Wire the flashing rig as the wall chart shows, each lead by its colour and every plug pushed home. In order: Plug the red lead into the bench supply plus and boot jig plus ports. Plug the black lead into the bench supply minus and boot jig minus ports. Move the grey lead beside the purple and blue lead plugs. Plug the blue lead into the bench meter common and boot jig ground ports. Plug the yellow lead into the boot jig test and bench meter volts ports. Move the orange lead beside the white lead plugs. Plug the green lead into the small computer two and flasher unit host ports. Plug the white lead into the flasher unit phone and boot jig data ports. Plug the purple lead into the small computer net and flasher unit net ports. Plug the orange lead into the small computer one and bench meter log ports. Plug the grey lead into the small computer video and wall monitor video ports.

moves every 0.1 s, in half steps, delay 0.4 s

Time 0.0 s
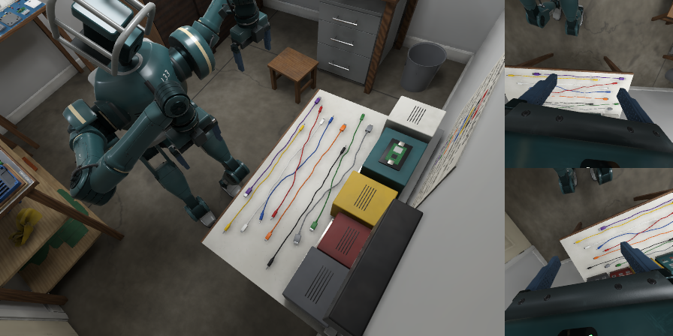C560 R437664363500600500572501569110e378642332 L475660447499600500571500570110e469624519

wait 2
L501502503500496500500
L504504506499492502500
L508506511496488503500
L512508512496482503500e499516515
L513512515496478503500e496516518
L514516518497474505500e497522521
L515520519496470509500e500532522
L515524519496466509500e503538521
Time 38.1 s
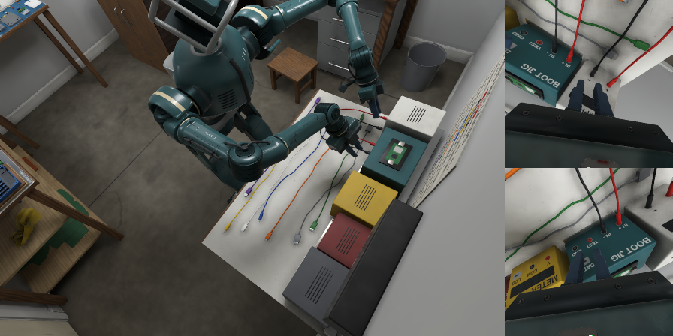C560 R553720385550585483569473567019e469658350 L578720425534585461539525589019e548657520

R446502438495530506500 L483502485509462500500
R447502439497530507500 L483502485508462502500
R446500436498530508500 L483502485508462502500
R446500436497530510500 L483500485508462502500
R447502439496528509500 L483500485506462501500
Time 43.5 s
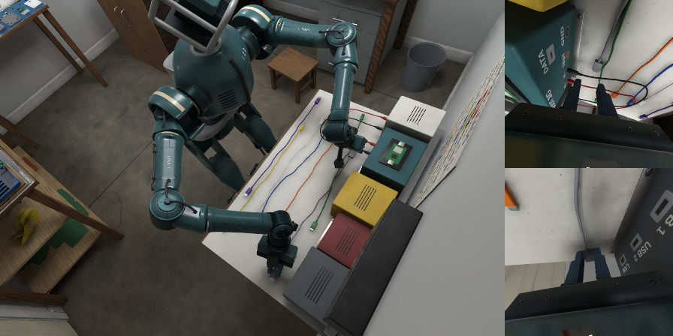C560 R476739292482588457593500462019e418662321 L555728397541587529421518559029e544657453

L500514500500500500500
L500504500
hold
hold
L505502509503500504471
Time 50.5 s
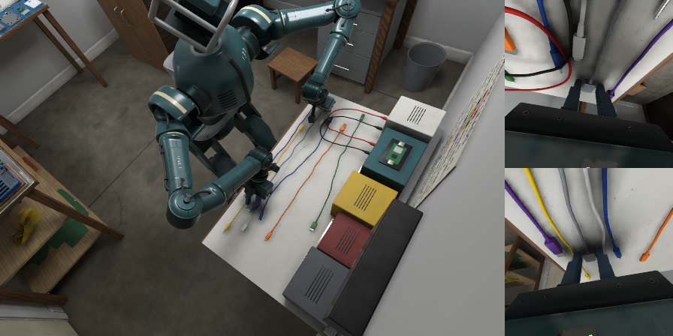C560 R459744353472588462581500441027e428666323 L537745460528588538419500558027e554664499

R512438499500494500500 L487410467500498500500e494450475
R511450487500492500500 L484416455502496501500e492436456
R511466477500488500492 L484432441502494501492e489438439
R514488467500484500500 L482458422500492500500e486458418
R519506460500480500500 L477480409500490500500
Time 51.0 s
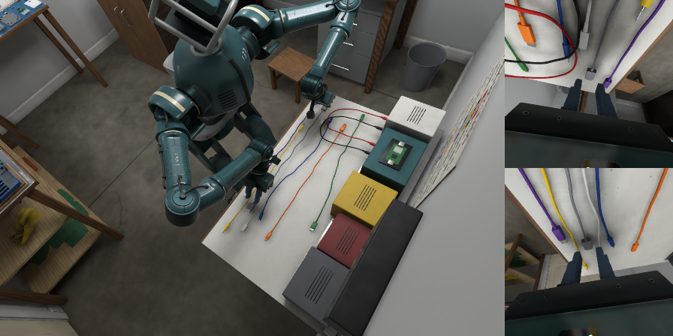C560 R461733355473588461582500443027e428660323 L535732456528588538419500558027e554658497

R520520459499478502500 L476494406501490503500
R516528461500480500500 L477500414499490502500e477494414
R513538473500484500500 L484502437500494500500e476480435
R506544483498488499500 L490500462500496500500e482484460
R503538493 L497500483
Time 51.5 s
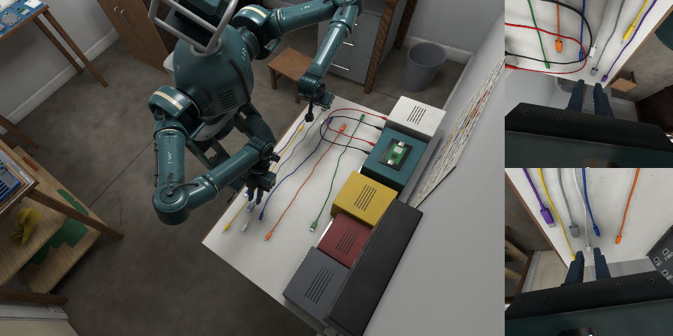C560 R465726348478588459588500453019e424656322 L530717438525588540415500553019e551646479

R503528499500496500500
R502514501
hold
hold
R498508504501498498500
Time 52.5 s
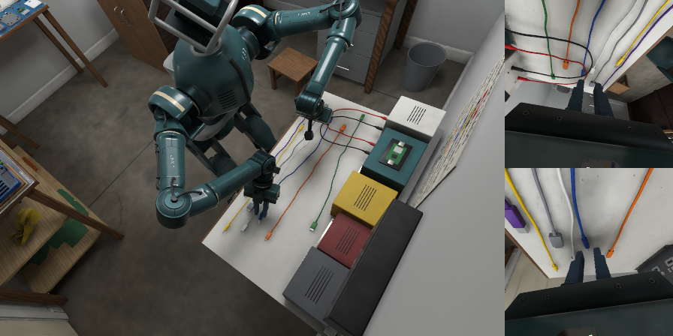C560 R468738342484588456594500467019e423662322 L527717424522588542412500548019e546643464

hold
R500502500
R500502500500500500481
hold
hold
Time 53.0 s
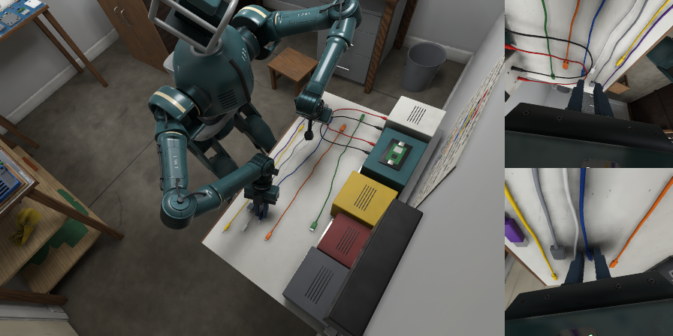C560 R467744343486588455595500469019e425664322 L527717424522588542412500548019e546643464

hold
hold
hold
R501496498
R497488496 L499502497
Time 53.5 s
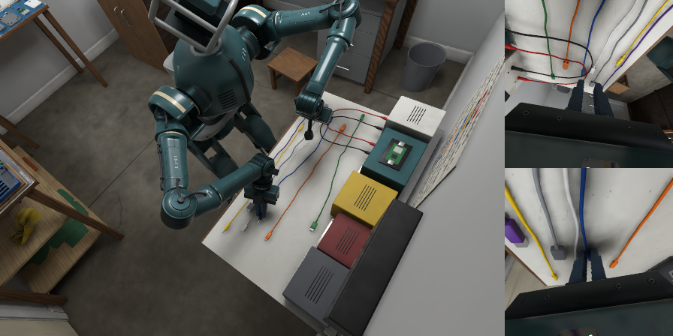C560 R467744343486588455595500469009e425664322 L527717424522588541412500548019e546643464

R491478487 L497506492500502500500
R480476473 L492512485500504500500
R467484453 L488522479500506500500
R456492439 L484526472500508500500
R449498431 L484526472500508500500
R448500428 L487524476498506499500
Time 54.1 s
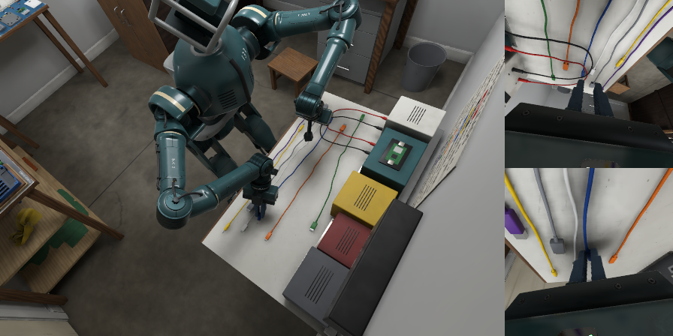C560 R466741341486588455595499469009e422663322 L526718423523588541413500549019e546644463

R449500426 L489522477498506499500
R449500426 L489522477500506500500
R451498432 L489526477500506500500
R457500442 L488534479500506500500
R471500459 L491544482499506502500
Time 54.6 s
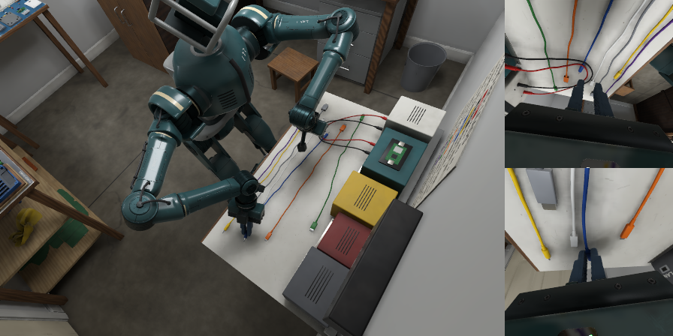C560 R454739324486589456595500469009e400662321 L523724416526588539416500554019e544648456

R484500477 L493548488
L496540494500502500500
L499528497
L500514500
hold
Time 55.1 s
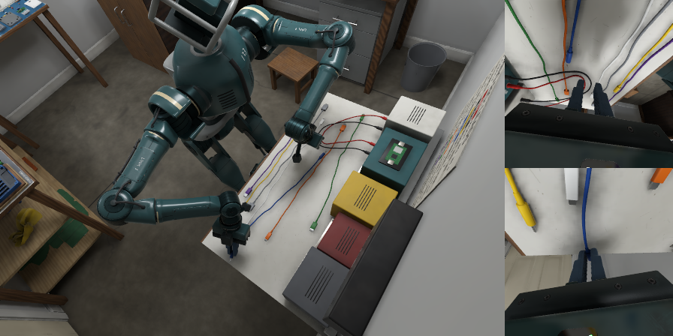C560 R443740310486589456595500469009e382664326 L520733410527588538419500559019e541653449

hold
hold
L513500502498504499481
L526500506498510499500
L543500512500516500500
L553498515500520500500
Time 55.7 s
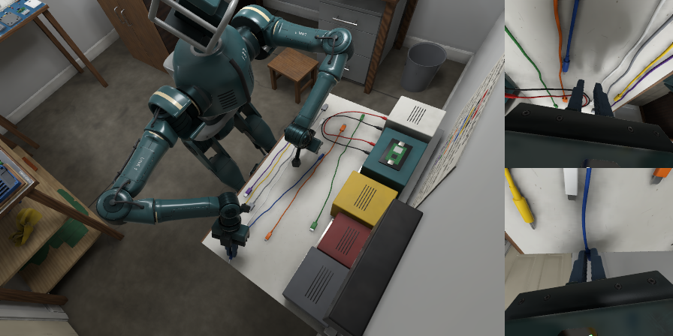C560 R443739309486588456595500469009e381664326 L520739410528588538420500559019e540657447

L547498514500516500500
L531498509500512500500
L516500503
L506500501
hold
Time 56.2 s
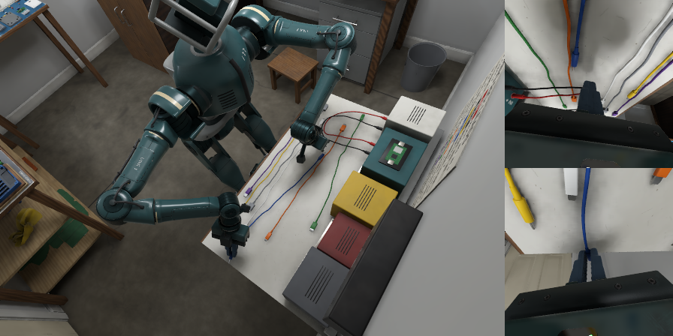C560 R443739309486588456595500469009e381664326 L528739412532588534426500568000e543656452

hold
L496508498
L493516497500498500500
L493524497
L495526496500498500500
L497522496
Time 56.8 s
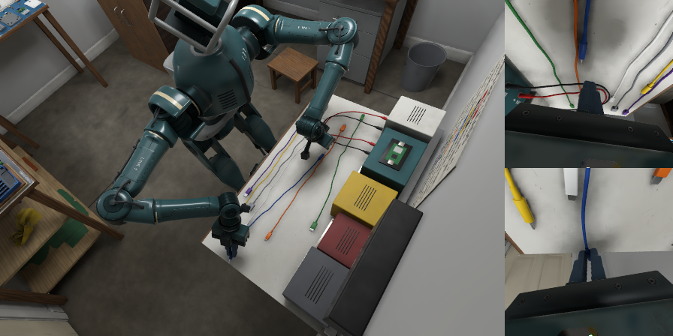C560 R443739309486588456595500469009e381664326 L532738414534588533430500572000e545655455

L498518499
L500510500
L501504498500500500517
L504502495
L506502492
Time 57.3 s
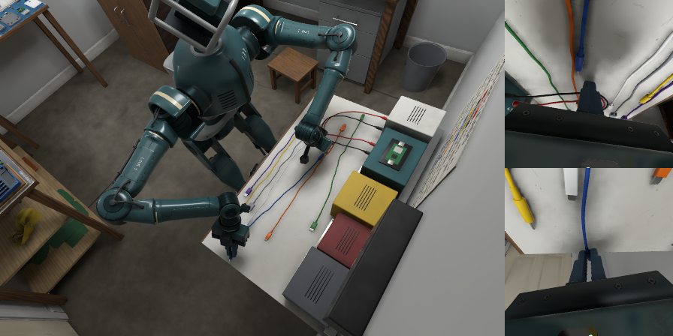C560 R443739309486588456595500469009e381664326 L531744413533588533429500571000e544659452

L511502487
L511502481499500502500
L508502475
L499502475
L488502474
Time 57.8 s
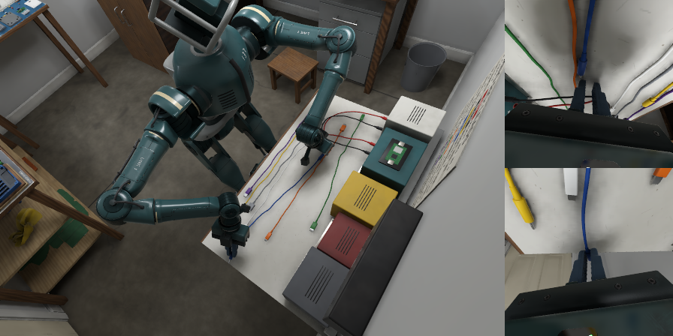C560 R443739309486588456595500469009e381664326 L532745412533588533429500571017e544660452

L476502471
L472502471
L471502473
L476502480
L485502486499500502483
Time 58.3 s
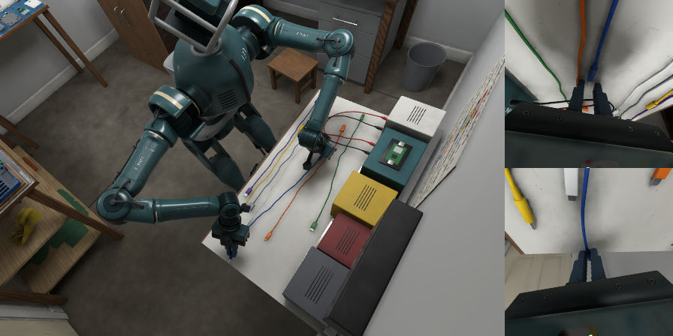C560 R443739309486588456595500469009e381664326 L533745407533588533429500570017e542661449

L491504491
hold
hold
hold
hold
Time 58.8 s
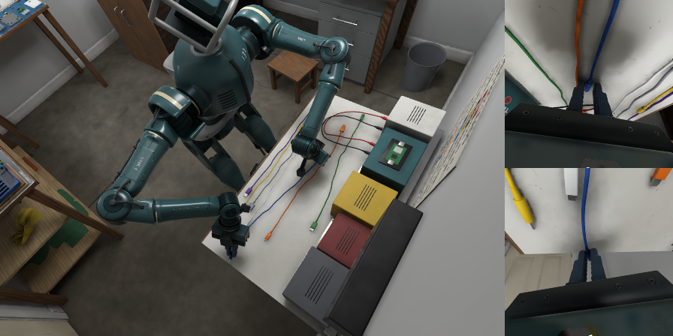C560 R443739309486588456595500469009e381664326 L527745401533588534429500571015e538662443

R500492500 L500494500
R502480501 L500484500498500499500
R510464507498496499500 L503462499499502497500e500466504
R520450514499492497500 L504444497499508497500e501458507
R533438523499486497500 L509428495499516497500e504450515
R546432529500480496500 L515418496497522496500
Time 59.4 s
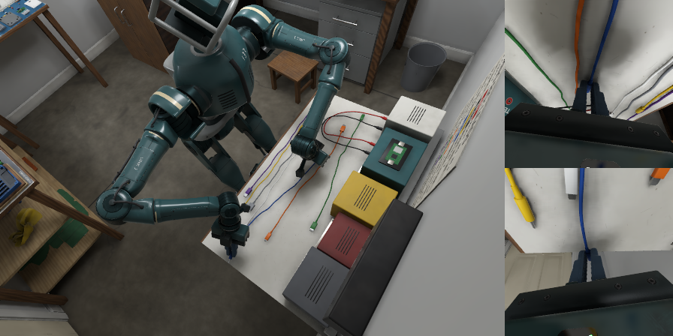C560 R443738309486588456595500469009e381664326 L527744400533589533429500571009e538662443

R556430536498476495500 L518414495495528496500
R563430539499474493500 L519414493494532495500
R567436541499472493500 L520418492493532497500
R567442541499470493500 L521426493495532497500
R568456544500470491500 L521444493493534497500
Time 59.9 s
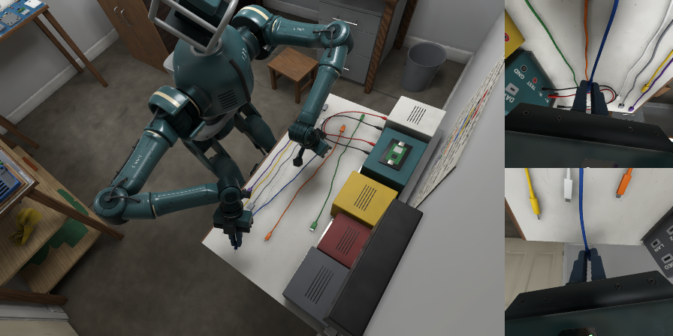C560 R451723314494588454598497481009e381662326 L529727399539588526439503579009e538651446

R569472545502470492500 L521464493493534497500
R571486546502470492500 L521484493493534497500
R574496545502468492500 L522496491493534497500
R571500546502468492500e546484496 L522500491492534498500
R571500546503468490500 L522500491491536500500
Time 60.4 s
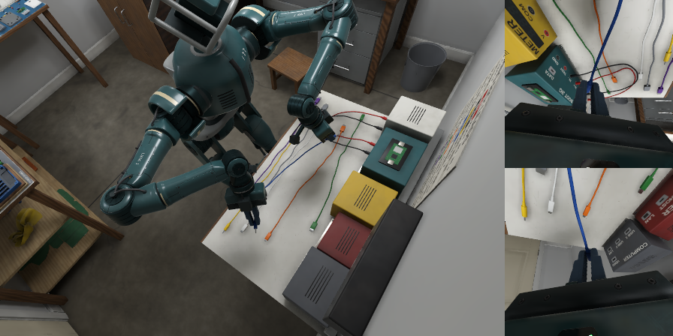C560 R469708326513588454599490508009e391655323 L534708397547588507467510594009e541638456

R571500546504470491500 L521500493491536500500
R572506544503470493500 L521506493491534500500e517506544
R574514545503468493500 L522516491491534500500
R573524546504468491500 L522526491491536500500
R571530546506468492500 L522536491493536501500
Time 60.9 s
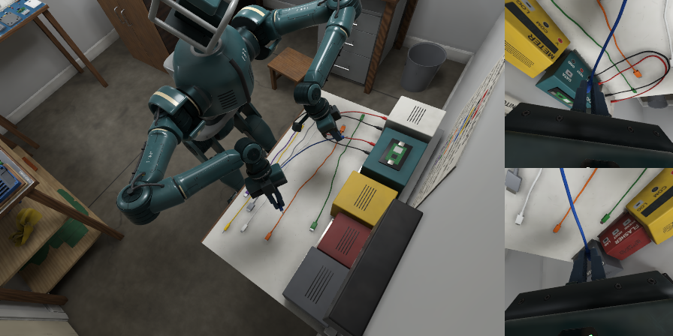C560 R488707338532587462592482536009e405651322 L540707395547587485499518598009e545638467

R571534546505468494500 L522540491492534503500
R570534543505470494500 L522540491492534503500
R566532539505470494500e546518507 L524536492492534503500
R556530527505474494500e533514505 L523532489495530502500
R543528512503478495500 L520528487497524501500
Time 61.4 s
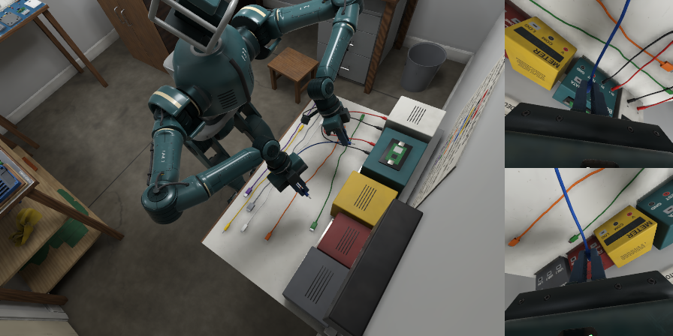C560 R508712350546586477577475559009e420653322 L546713393538586465530525592009e550643478

R527520500501484498500 L514520489497516501500
R513512495500492500500 L511512492499510502500
R504506497500496500500 L504504497500504500500
L501502498
L500500500
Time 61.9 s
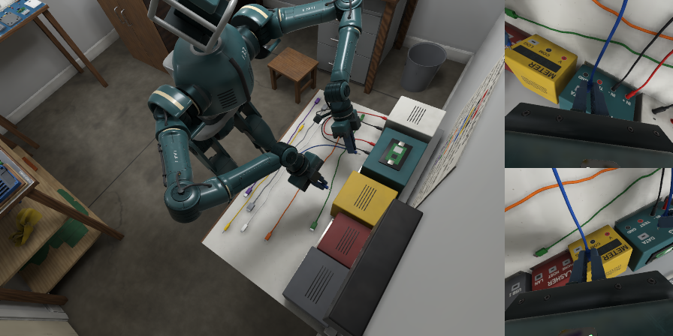C560 R523721357553584492559470575009e431657324 L552723390525584452553529579009e553651485

R500498500
R502500501 L500502500
R505512504 L498512495
R507526508 L496524489
R512540512 L494540484
R517550515 L492550480
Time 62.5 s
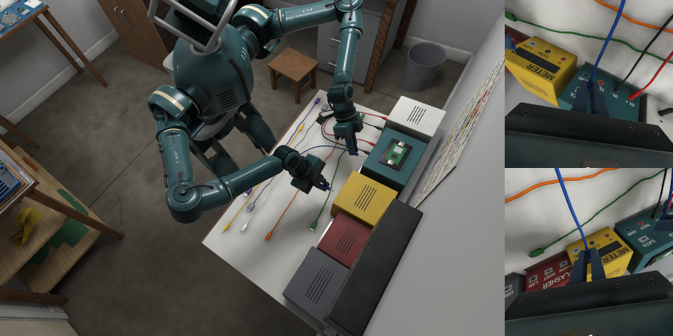C560 R524722357553584494557470576009e432658324 L553724389523584451555530578009e553652486

R517552515 L494550479
R515544510 L496542480
R514526502 L503528484
R515512496 L511514487
R515504492 L512504488502502501500
